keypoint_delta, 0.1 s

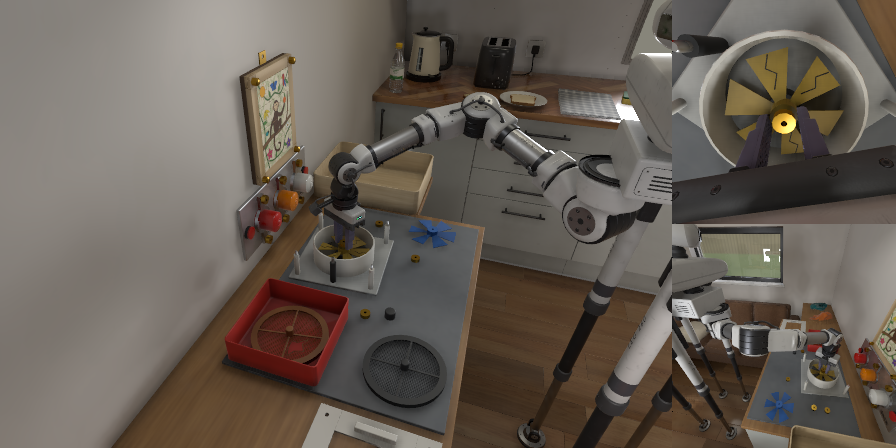R 19 726 966, 0 100 0, -67 0 74, 30. Base. Camera 798, 0 57 82, 100 0 0

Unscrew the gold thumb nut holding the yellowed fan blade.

R500500500480500522520500478 B500500500
